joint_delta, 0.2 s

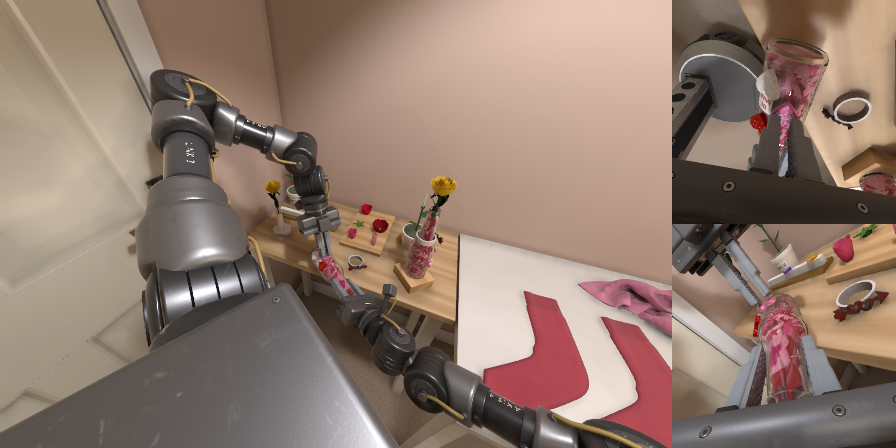R joints 63 -16 -116 85 20 -22 -88, 335 362 51, 13 98 -16, 89 -19 -43, 36. L joints -18 112 -2 120 -51 24 31, 346 461 91, -3 -33 -94, 99 -12 1, 9. Torso joints 621. Base. Head 54 39. Camera 101 70 567, 46 63 -63, 81 -59 0

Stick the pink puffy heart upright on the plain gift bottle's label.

R499500500499501501499491 L503501499499499503500533 B500500500
